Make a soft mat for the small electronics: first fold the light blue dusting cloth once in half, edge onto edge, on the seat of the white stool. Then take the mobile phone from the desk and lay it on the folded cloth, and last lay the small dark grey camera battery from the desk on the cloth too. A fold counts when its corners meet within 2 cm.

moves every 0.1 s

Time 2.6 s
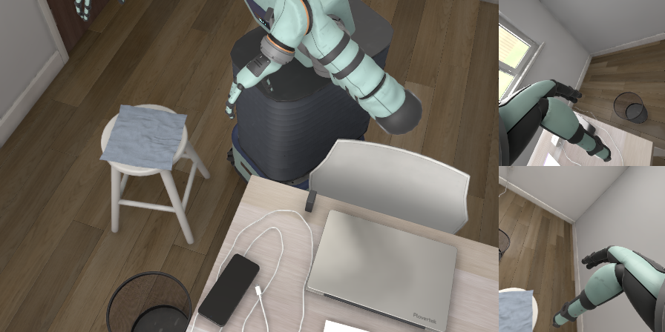C557 R414710500500600500420500440080t513490603i518589604m503590605e419687585 L504699417500600500580500560081t513510603i518411604m503410605e579700413

R501499501 L501498501
hold
R501501501499500498500
R502504500498501496500
R502507500497502494500
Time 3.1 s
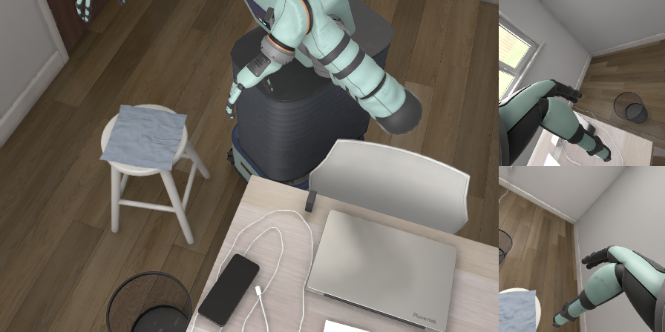C557 R414711499503600499419502441080t513490603i518589604m503590605e418688585 L504699417500600500580500560081t513510603i518411604m503410605e579700413

R504510500495502491500
R505513499494503488500
R506516499493505485500
R508517500492506482500
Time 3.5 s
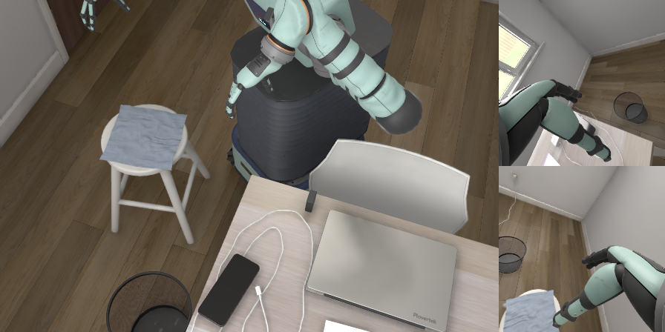C557 R417717498520597490418511444080t513490603i518589604m503590605e416693587 L504699417500600500580500560081t513510603i518411604m503410605e579700413

R509518501491507479500
R510517501491509477500
R510516502491512474500e494525513
R510515503490514472500e498527516
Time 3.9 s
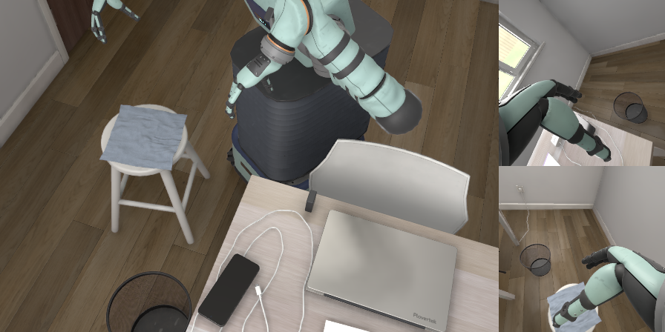C557 R422725498550582472418534453080t513490603i518589604m503590605e414703593 L504698417500600500580500560081t513510603i518411604m503410605e579700413

R510513505490515470500e500527519
R509510506491518467500e502525521
R508508507492520465500e505522523
R506505508493522463500e507521523
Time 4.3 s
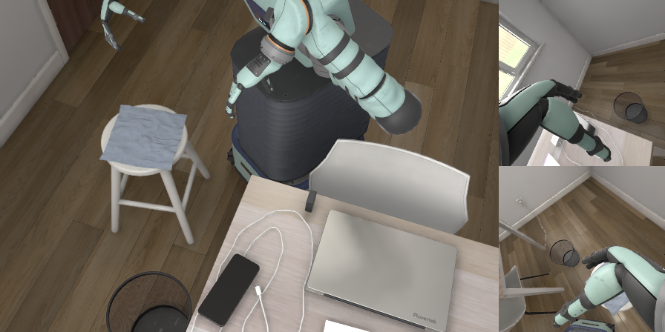C557 R427729499571546446432566467080t513490603i518589604m503590605e415713603 L504699417500600500580500560081t513510603i518411604m503410605e579700413

R503502510494523461500e510517525
R501501511496525459500e512514526
R498500511497526458500e513512524
R495500511498526457500e514507522
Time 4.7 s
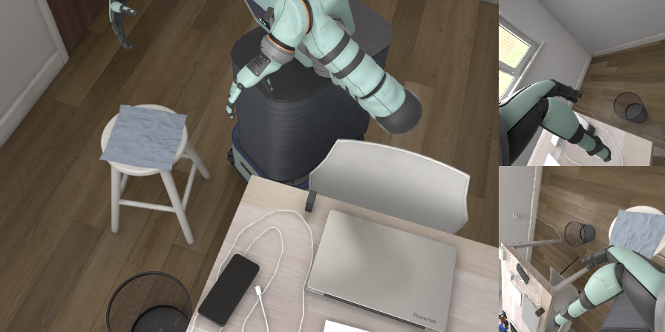C557 R426728502558499419473594480080t513490603i518589604m503590605e421718615 L504698417500600500580500560081t513510603i518411604m503410605e579700413

R493502511500527456500e514501521
R492503511502527455500e515497518 L501499501
R492506511503527454500e514495515
R491509510503527454500e513491513
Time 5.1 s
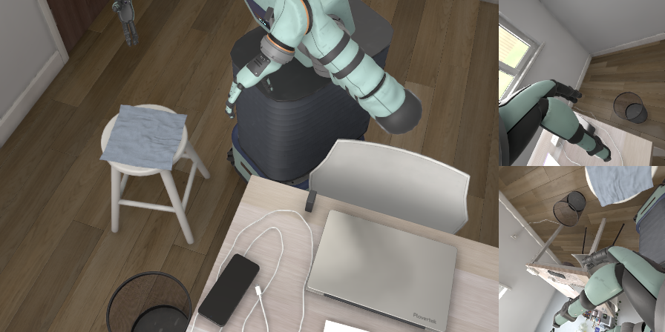C557 R421729506510477403532593481080t513490603i518589604m503590605e428716624 L504699417500600500580500560081t513510603i518411604m503410605e579700413

R491513510504527453500
R493517510505527453500
R495521509506527454500
R497524509506526455500
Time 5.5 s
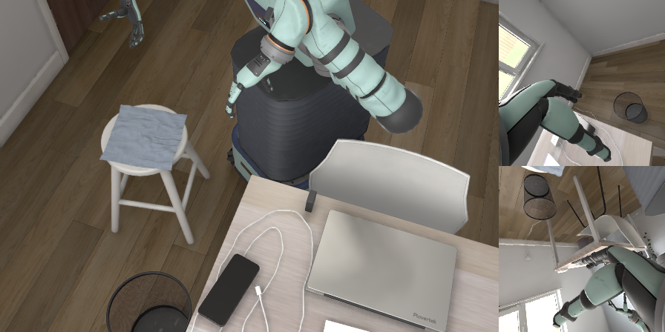C557 R415738509458496409575554463080t513490603i518589604m503590605e433710627 L504699418500600500580500560081t513510603i518411604m503410605e579700413

R500528509506526456500
R504531509507526457500
R507533510507526459500
R510533510508525461500
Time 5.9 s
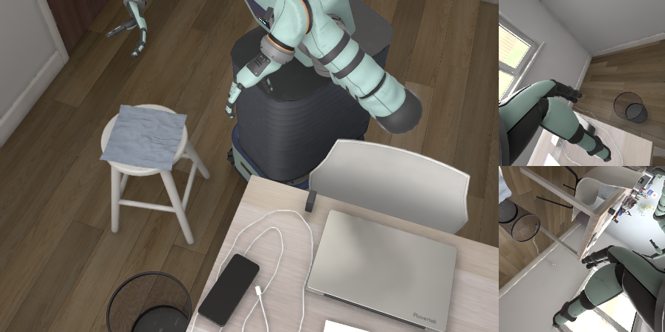C557 R416753513438540433575507434080t513490603i518589604m503590605e433705625 L504699417500600500580500560081t513510603i518411604m503410605e579700413

R514534510508525462500e493491487
R517533511508524464500e493497488 Le499498498
R519532513508523467500e492500488
R521531514509524469500e491500487
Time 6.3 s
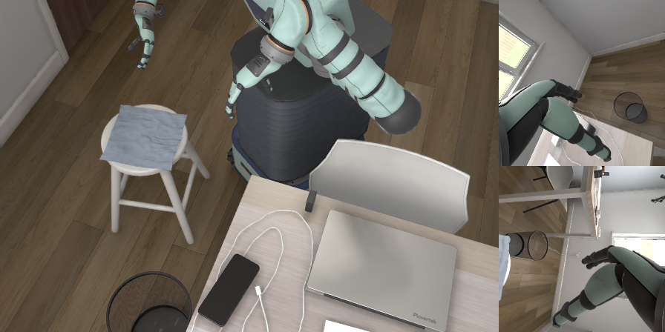C557 R423770519451578462543484411080t513490603i518589604m503590605e430702620 L504698417500600500580500560081t513510603i518411604m503410605e579700413

R521529513509522473500e491503487
R521526512508519476500e492504488
R521523512508518478500e492505489
R520519511508516481500e492506492
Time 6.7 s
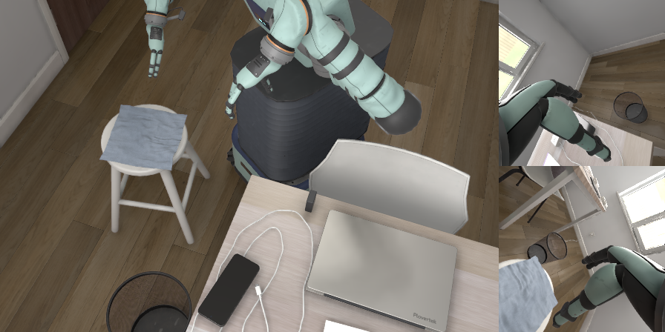C557 R432783525477596485507487401080t513490603i518589604m503590605e427704615 L504699417500600500580500560081t513510603i518411604m503410605e579700413

R518515510507514484500
R516512509506512487500
R513509508505509490500
R510507506504507492500e496505497
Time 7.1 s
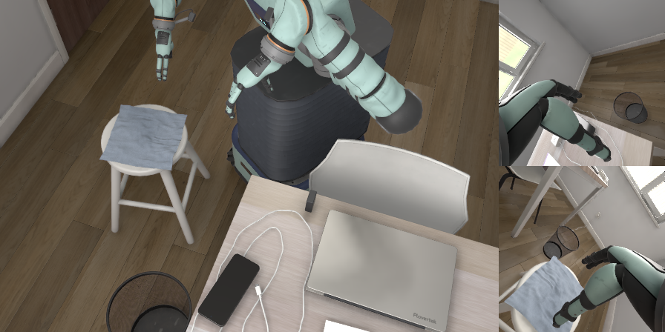C557 R440789529495600498487497401080t513490603i518589604m503590605e425706613 L504699417500600500580500560081t513510603i518411604m503410605e579700413

R507504504502505495500e497505498
R504501503501502498500e499502498
Re499500497
R501499501500500500500
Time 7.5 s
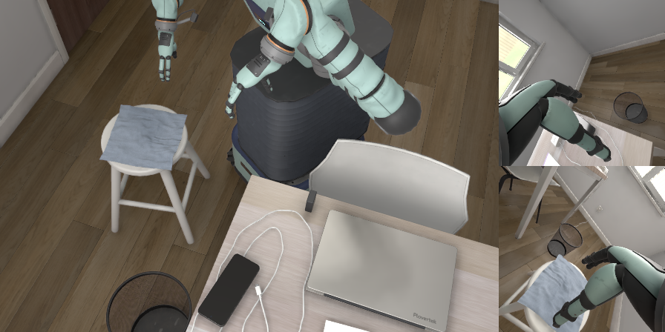C557 R442790530500600500482500402080t513490603i518589604m503590605e425707613 L504699417500600500580500560081t513510603i518411604m503410605e578700413

R501499500
hold
R500498501
R496498503500501501500
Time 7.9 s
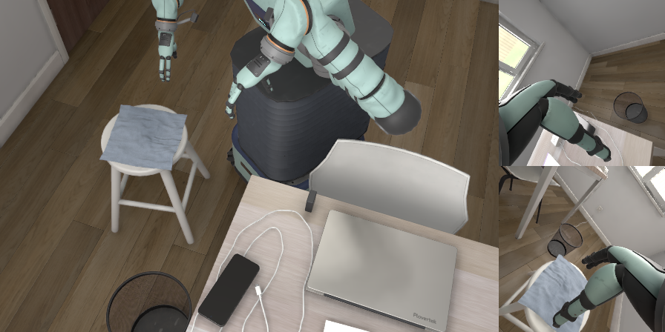C557 R442790530500600500482500402080t513490603i518589604m503590605e425707613 L504699417500600500580500560081t513510603i518411604m503410605e578700413

R489499508501502503500
R479499515503504506500
R471498522504507509500e511495516
R465497528504509510500e514496521
